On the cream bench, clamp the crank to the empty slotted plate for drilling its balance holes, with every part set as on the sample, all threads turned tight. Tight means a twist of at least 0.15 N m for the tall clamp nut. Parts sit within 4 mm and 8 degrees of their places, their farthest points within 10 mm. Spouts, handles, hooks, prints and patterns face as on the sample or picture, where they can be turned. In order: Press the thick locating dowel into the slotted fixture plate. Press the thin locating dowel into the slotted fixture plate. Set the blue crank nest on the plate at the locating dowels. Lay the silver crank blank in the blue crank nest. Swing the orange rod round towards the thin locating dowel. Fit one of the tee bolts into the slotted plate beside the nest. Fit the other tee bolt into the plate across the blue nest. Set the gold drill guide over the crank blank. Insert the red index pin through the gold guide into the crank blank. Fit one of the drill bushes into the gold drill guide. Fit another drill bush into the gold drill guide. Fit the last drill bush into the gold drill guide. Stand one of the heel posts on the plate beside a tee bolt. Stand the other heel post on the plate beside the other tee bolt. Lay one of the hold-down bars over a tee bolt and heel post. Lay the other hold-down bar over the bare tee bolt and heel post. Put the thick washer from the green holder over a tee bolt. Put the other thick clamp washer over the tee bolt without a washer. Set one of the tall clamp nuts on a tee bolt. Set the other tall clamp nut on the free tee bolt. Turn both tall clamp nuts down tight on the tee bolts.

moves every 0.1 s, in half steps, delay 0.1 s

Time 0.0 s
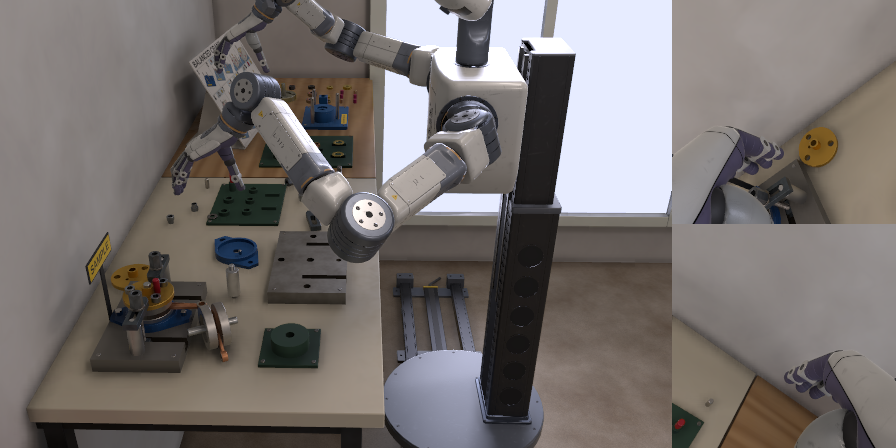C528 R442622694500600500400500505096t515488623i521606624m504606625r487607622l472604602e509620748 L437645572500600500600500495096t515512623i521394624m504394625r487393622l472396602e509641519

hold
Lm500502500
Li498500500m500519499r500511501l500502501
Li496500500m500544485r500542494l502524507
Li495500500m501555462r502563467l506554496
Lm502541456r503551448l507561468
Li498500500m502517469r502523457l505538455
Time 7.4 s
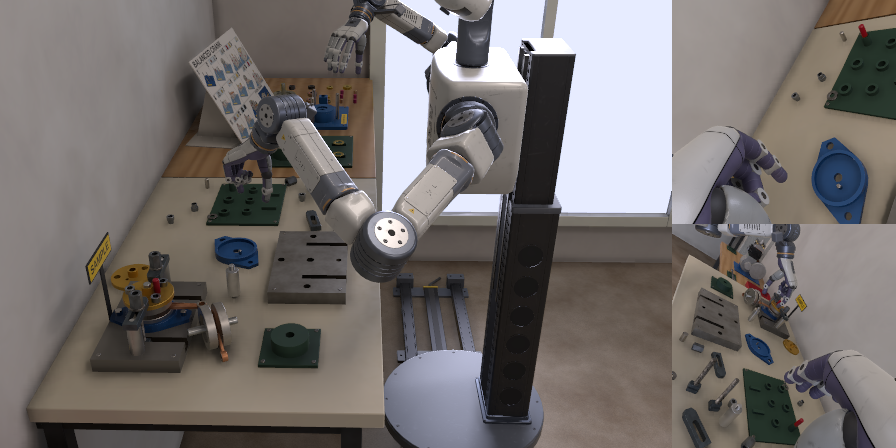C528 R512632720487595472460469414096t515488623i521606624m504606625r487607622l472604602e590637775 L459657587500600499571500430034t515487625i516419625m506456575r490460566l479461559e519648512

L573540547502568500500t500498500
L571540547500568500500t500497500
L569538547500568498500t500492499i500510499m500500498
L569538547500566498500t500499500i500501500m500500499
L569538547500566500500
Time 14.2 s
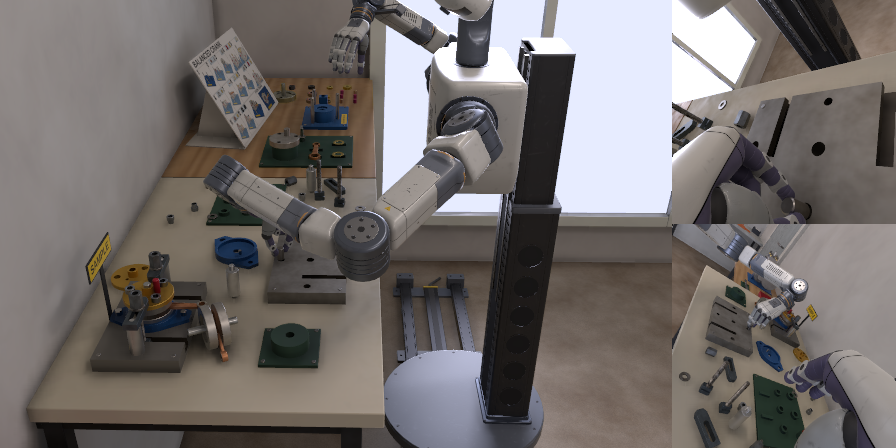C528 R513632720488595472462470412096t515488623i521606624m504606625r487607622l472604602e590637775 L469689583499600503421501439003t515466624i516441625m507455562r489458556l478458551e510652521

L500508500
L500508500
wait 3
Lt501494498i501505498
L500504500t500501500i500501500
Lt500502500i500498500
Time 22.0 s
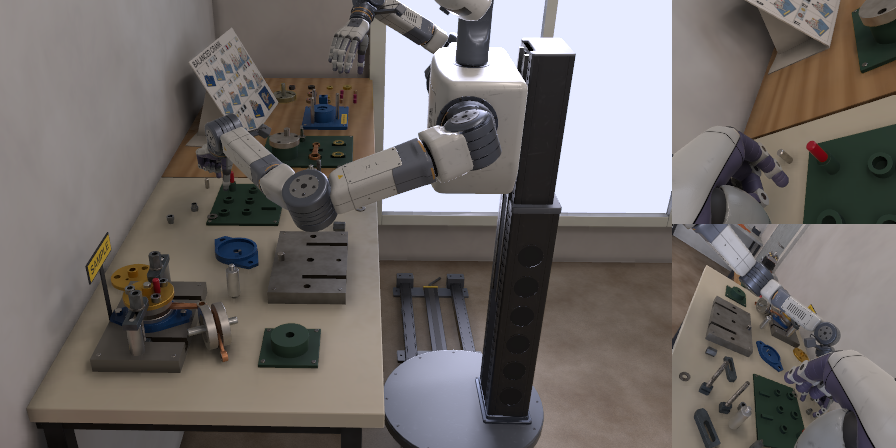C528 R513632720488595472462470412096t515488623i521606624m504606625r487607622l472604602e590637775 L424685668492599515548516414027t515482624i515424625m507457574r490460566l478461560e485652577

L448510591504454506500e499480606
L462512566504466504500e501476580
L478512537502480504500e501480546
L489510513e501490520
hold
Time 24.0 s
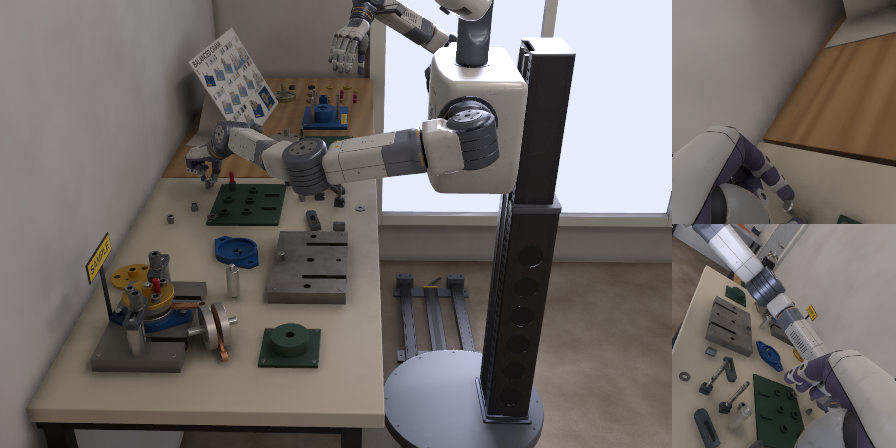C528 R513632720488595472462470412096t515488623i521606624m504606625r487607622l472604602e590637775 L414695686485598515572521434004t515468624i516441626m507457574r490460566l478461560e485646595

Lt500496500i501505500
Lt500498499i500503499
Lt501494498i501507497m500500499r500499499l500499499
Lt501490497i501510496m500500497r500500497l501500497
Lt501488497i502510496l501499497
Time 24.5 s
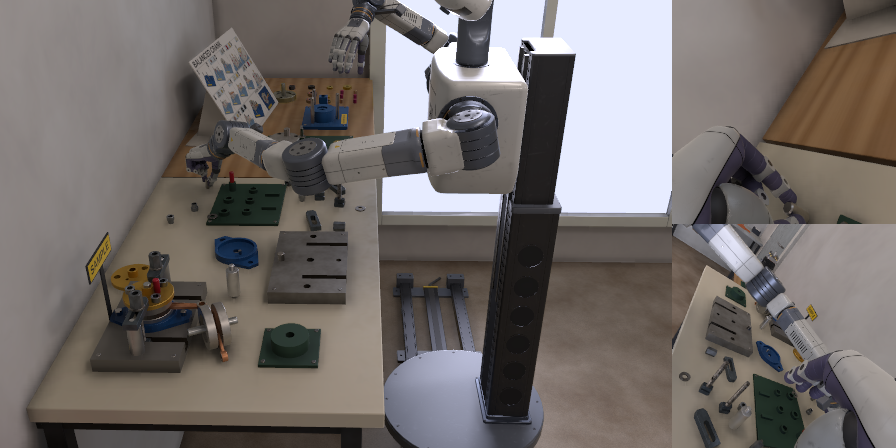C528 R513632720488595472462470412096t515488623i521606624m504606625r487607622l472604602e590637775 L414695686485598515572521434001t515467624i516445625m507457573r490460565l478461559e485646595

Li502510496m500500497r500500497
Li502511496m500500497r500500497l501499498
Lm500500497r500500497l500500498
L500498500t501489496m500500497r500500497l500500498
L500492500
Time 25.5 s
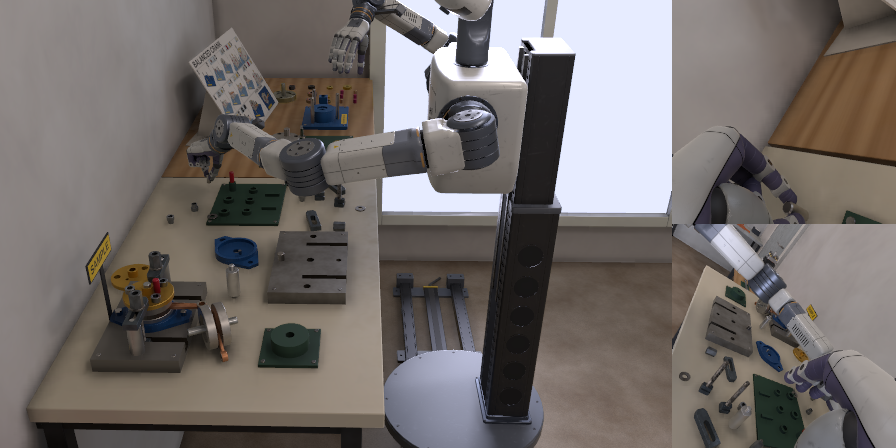C528 R513632720488595472462470412096t515488623i521606624m504606625r487607622l472604602e590637775 L418689682485598515567521429000t515466624i517445625m507456564r490459557l478459552e483644583

L572488411498534500500
L576496407498534500500e516500379
L578498407498536498500r499499499
L578498407500538498500
L576500407500536498500
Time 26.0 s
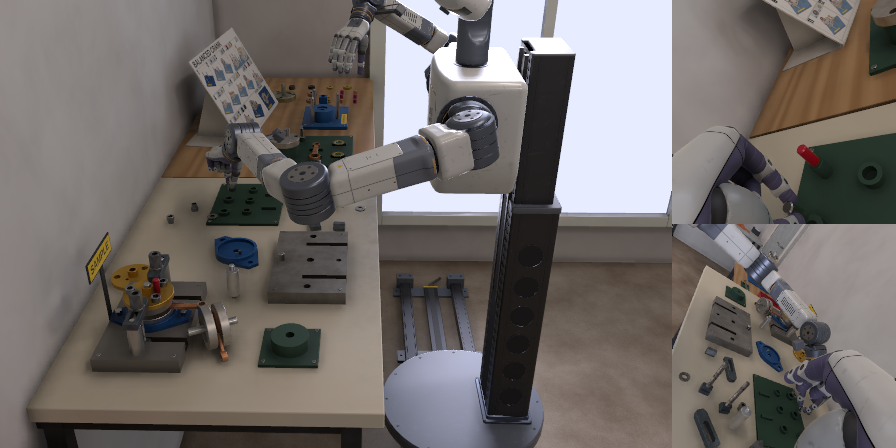C528 R513632720488595472462470413096t515488623i521606624m504606625r487607622l472604602e590637775 L436686659490598518544521412001t515466624i517445625m507455563r490458556l478458551e488645552

L576500407500536498500
L576498407498536498500
L578498405498538498500
L578498405498538498500e558498418
L578500405500538498500e559496426
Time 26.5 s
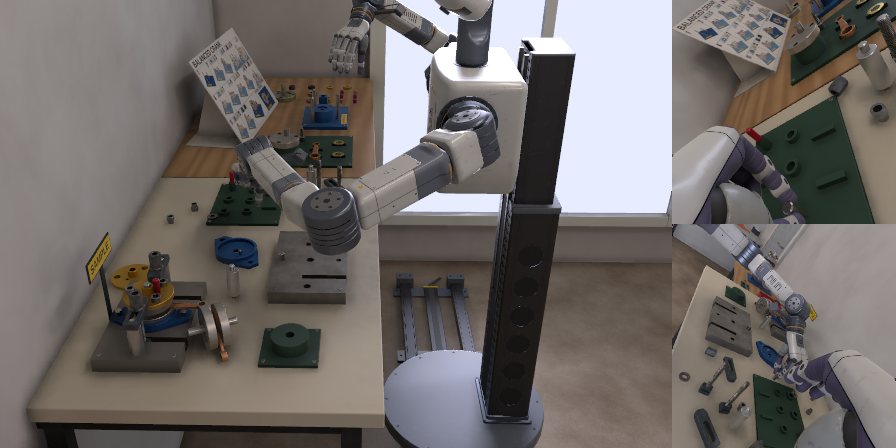C528 R513632720488595472462470413096t515488623i521606624m504606625r487607622l472604602e590637775 L456685635496598519514520403001t515466624i517445625m507455563r490458556l478458550e501646529

L576498405500538498500
L576500407500536498500
L576498407498536500500
L576498407498536500500
L576498407498538498500t502489497r500499500
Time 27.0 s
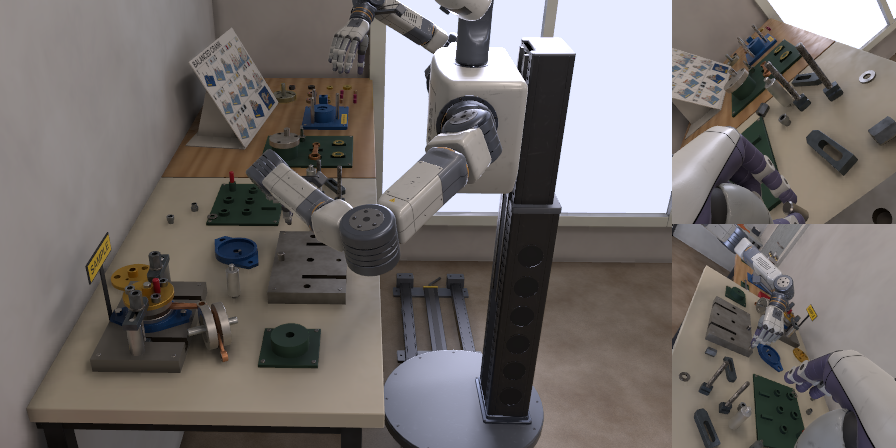C528 R513632720488595472462470412096t515488623i521606624m504606625r487607622l472604602e590637775 L478685608502598519480519404001t515466624i517445625m507455563r490458556l478458550e518644512

L576500407500538498500
L576500407500536498500
L572500413498534498500
L563504424498530498500
L546508443500522498500
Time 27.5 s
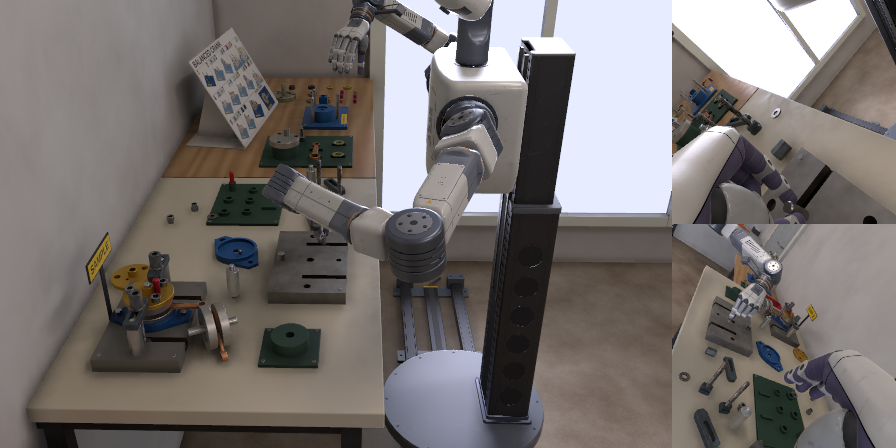C528 R513632720488595472462470412096t515488623i521606624m504606625r487607622l472604602e590637775 L495684587507598517454518413001t515466624i517445625m507455563r490457556l478458550e535639502

L526512466500514498500
L511510487
L502506496
hold
hold
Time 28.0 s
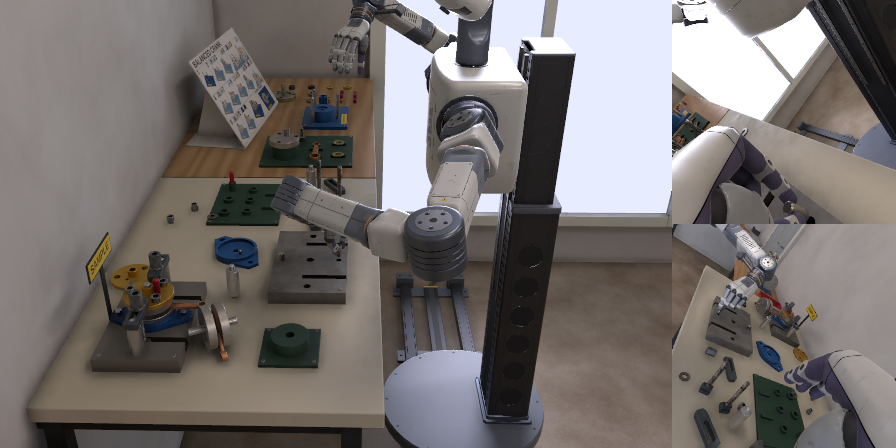C528 R513632720488595472462470412096t515488623i521606624m504606625r487607622l472604602e590637775 L501686581509598517447519417001t516466624i517445625m507455563r490457556l478458550e539638500

hold
L498502500496500504500
L498504502492500505500
L500506502489500507500e494492502
L500506502492500505500
L500506500496500504500
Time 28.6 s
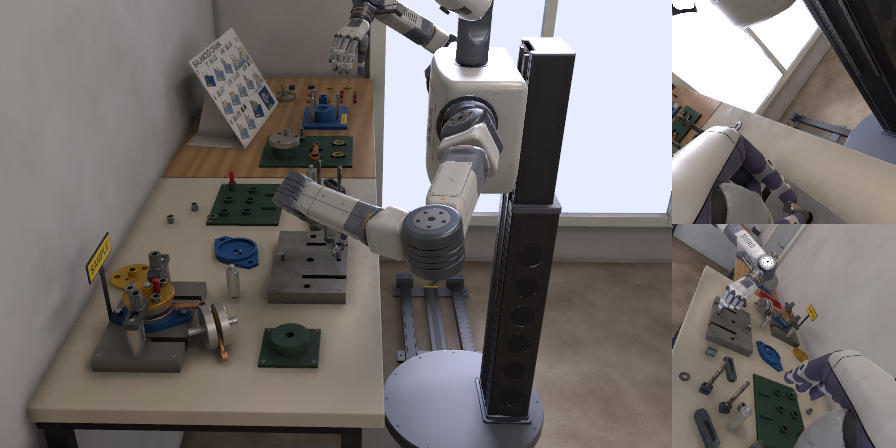C528 R513632720488595472462470412096t515488623i521606624m504606625r487607622l472604602e590637775 L500688581505599511446512416001t516466624i517445625m507455563r490457556l478458550e538637500

L502508500
L502508500
L500508500
L500508500
L500510500
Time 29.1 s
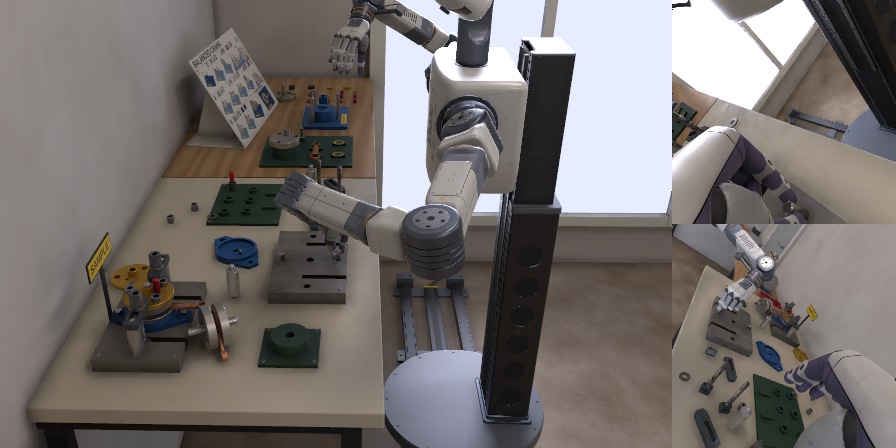C528 R513632720488595472462470412096t515488623i521606624m504606625r487607622l472604602e590637775 L500689581504599510446511416001t516466624i517445625m507455563r490457556l478458550e538638500

hold
Lt502489497i501510497
hold
hold
hold
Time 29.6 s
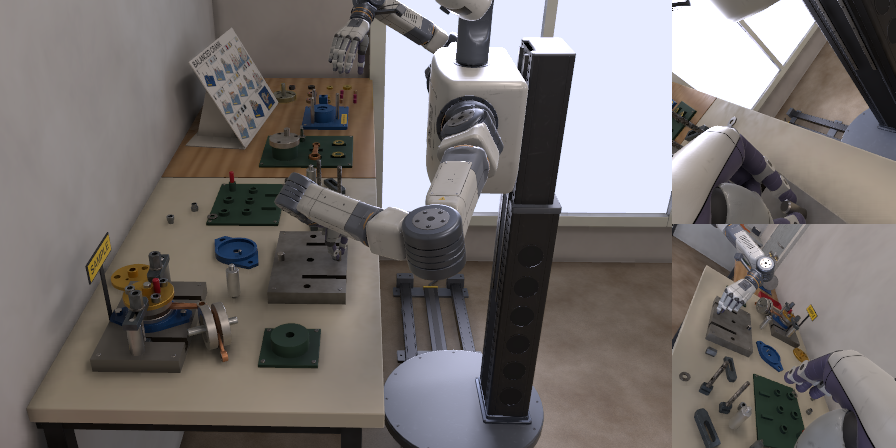C528 R513632720488595472462470412096t515488623i521606624m504606625r487607622l472604602e590637775 L500690581504599510446511416001t515466624i516445626m507455563r490457556l478458550e538638500

Lt501494498i501505498
L500502500t500501500i500500499
Lt500502500i500498500
Lt500504500i499496500
L498496500t500509500i499489500m500500502r500501502l500501501
L500488502498500500500m500503504r500500504l501502505
L502470504498504502500t500503500m500501507r500501504l500501504
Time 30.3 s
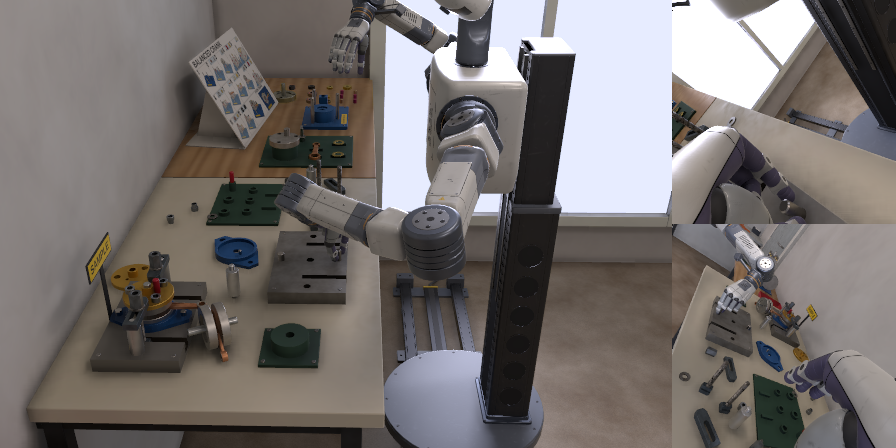C528 R513632720488595472462470412096t515488623i521606624m504606625r487607622l472604602e590637775 L500689581504599510446511416012t515473624i515437625m507456564r490458557l478459551e538638500

L505458508496508502500i500498500m500500504r500503504l501502504
L511466519490518505500m499500503r500502504l501501504
L516486525485526507500m499500502r500501504l501501504
L513510521487522507500r500499503
L507524513494512504500m500500502r500500502
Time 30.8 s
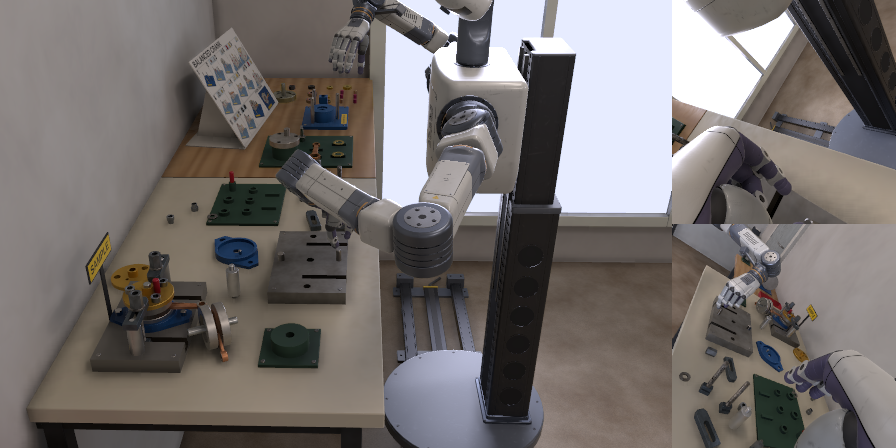C528 R513632720488595472462470412096t515488623i521606624m504606625r487607622l472604602e590637775 L503683585501600502435502424014t515474624i515432625m506457570r490460564l479461558e531639504

L504526504498506502500m500500502r500500502l500500501
L502526500m500500502
L502530498m500500502
L502534498m500499502
L502538498t504498501
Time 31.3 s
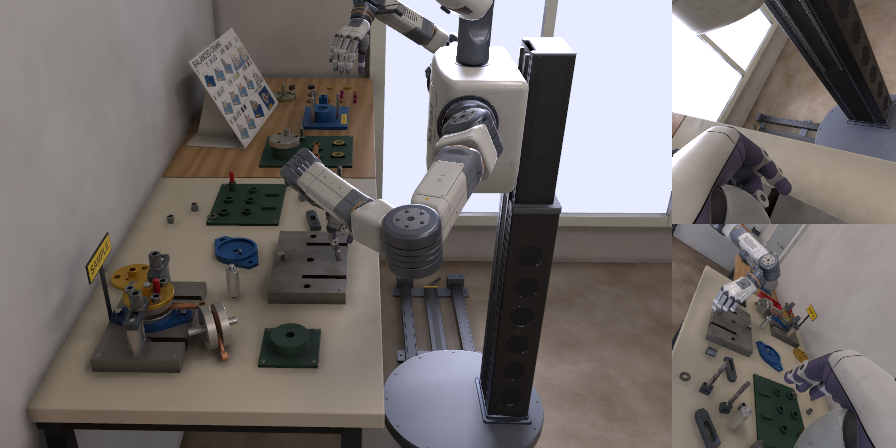C528 R513632720488595472462470412096t515488623i521606624m504606625r487607622l472604602e590637775 L503687586498600499432498427015t512475623i515432625m506457573r490459566l479461559e530640504

L500540498
L500542498t505496502
L500540496
L500534496t506496502
L502522496t507496501
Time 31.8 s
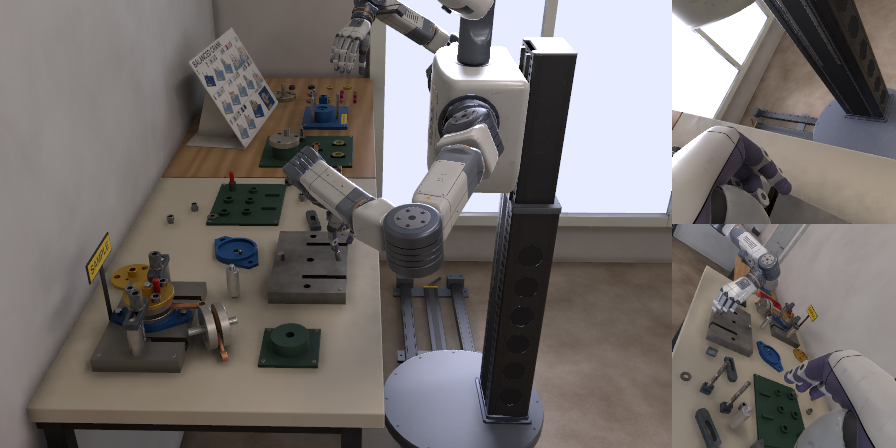C528 R513632721488595472462469413096t515488623i521606624m504606625r487607622l472604602e590637775 L503689586496600497432495427015t511474625i515432625m506457574r490459566l479461559e529641505

L502484496t508498501
L506466496t507500500
L504468498t506501500
L500476498t505503500
Lt498503500
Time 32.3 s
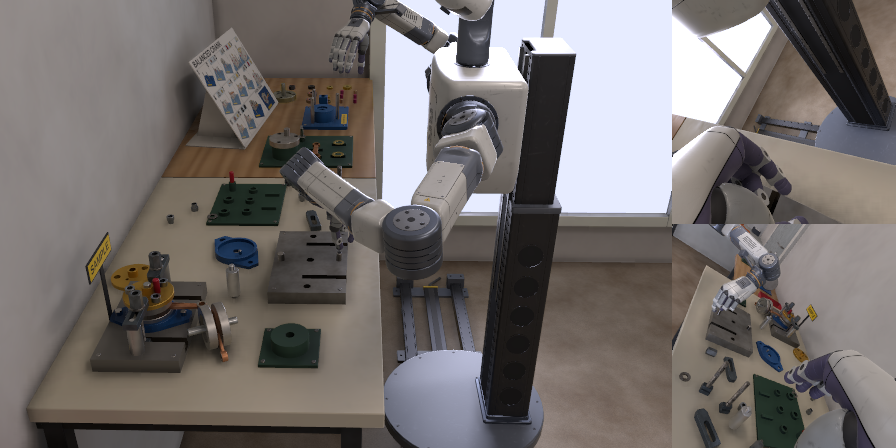C528 R513632720488595472462470412096t515488623i521606624m504606625r487607622l472604602e590637775 L504685586499600500432499427011t520471625i515432625m506457574r490459566l479461560e530639504

Lt496502499
Lt496501499
hold
hold
L498506500t499500500
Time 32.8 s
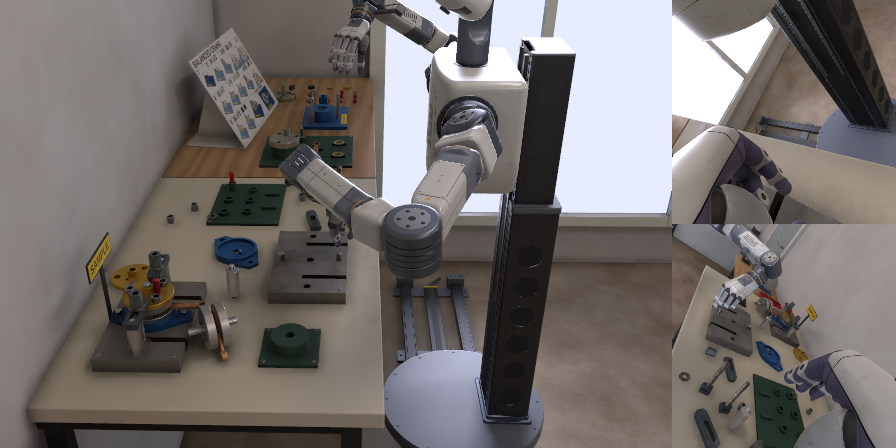C528 R513632720488595472462470412096t515488623i521606624m504606625r487607622l472604602e590637775 L503684586499600500432499427014t516473624i515432625m506457574r490459566l479461560e530639504

L500512500
L500518502500500498500
L500520500e498502502
L500522500e500500500
L500528500
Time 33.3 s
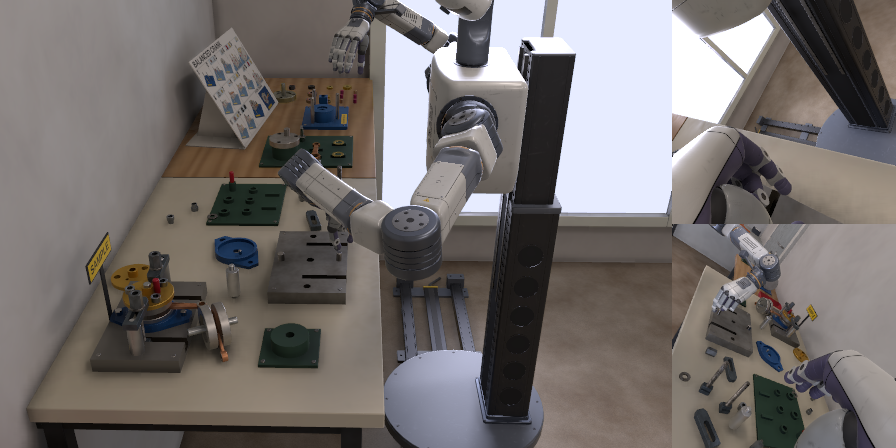C528 R513632720488595472462470412096t515488623i521606624m504606625r487607622l472604602e590637775 L503686586500600500432500427013t515472624i515432625m506457574r490459566l479461560e529640504

L500534498t501502501
L500538496t502505502
L502540496
L502544496t503507503
Lt503508504
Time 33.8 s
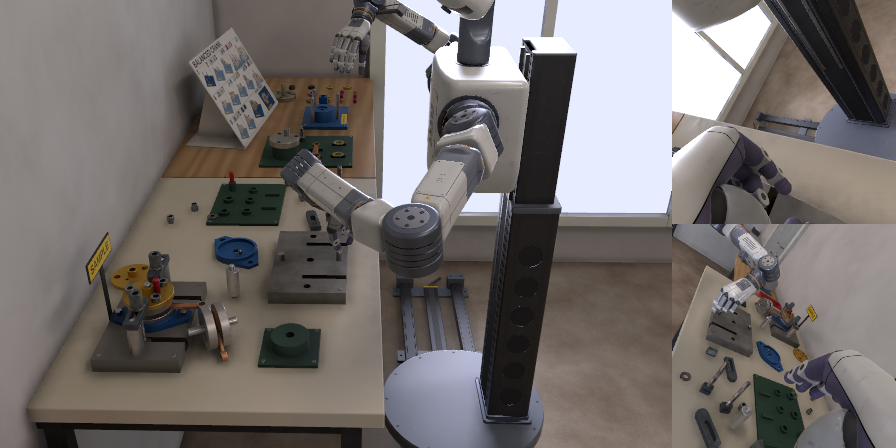C528 R513632721488595472462469413096t515488623i521606624m504606625r487607622l472604602e590637775 L503689586498600499432498427008t512468622i515432625m506457574r490459566l479461560e529641505

L498512496t506509503
L502500496t506509503
L502490496t507510502
L500476496t506508501
L500464496
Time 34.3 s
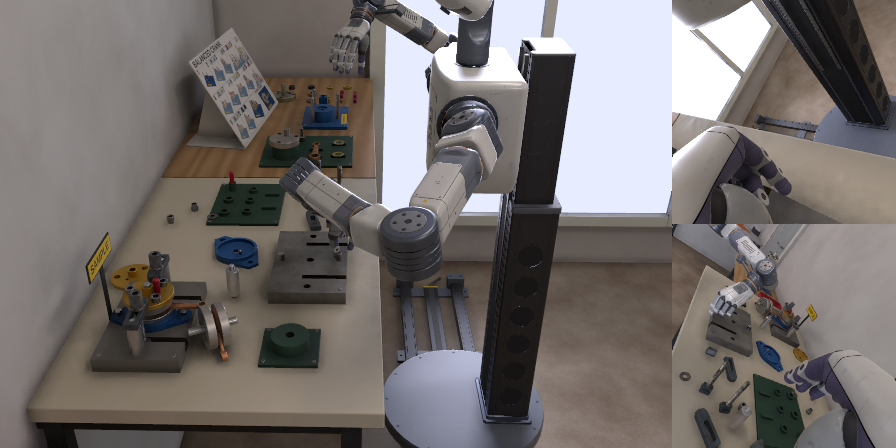C528 R513632720488595472462470412096t515488623i521606624m504606625r487607622l472604602e590637775 L503690586500600500432500427015t513474625i515432625m506457574r490459566l479461560e529641505

L502464496t507504500
L502472496t505500500
L500486500t499495499
Lt496494499
Lt496495499
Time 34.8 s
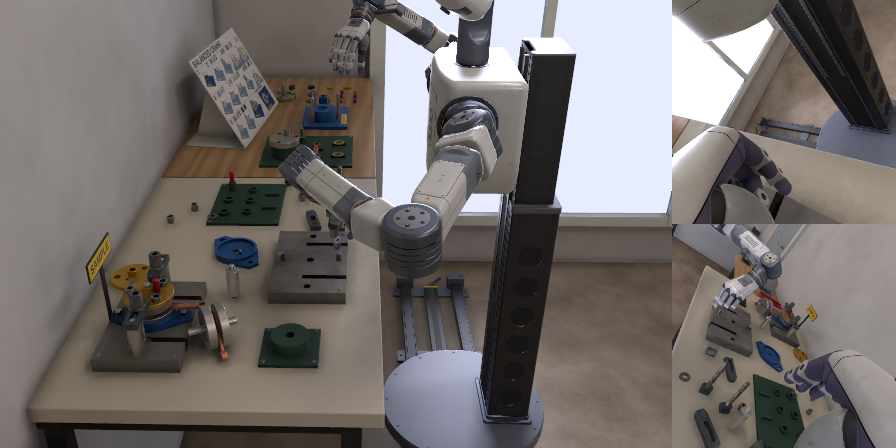C528 R513632720488595472462470412096t515488623i521606624m504606625r487607622l472604602e590637775 L503684586500600500432500427018t518477625i515432625m506457574r490459566l479461560e529639504

hold
hold
L502504496
L502508494
L504516494
